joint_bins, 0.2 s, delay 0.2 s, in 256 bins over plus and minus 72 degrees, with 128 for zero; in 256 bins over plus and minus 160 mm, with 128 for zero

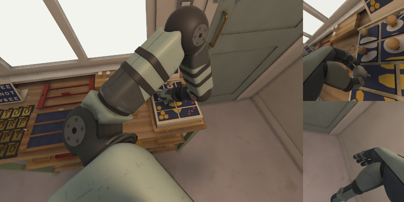R joints 153 -12 -61 124 -57 -9 -17, 429 -358 359, 0 0 -100, 100 0 0, 81, tips 13 -10 103, 18 89 104, 3 90 105, -11 90 102. L joints 121 -1 21 111 56 -20 98, 410 261 125, -1 1 -100, 17 -99 -1, 23, tips 12 -22 104, 20 -57 105, 5 -57 105, -8 -36 48. Torso joints 797. Base. Head 47 58. Camera 101 49 715, 36 38 -85, 73 -69 0

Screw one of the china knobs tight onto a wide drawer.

128 128 128 128 128 128 128 255 128 128 128 128 128 128 128 128 128 128 128 128 127 128 128 128 127 129 129 24 128 128 128 128 128 128 128 128 128 128 128 128 128 128 128 128 128 128
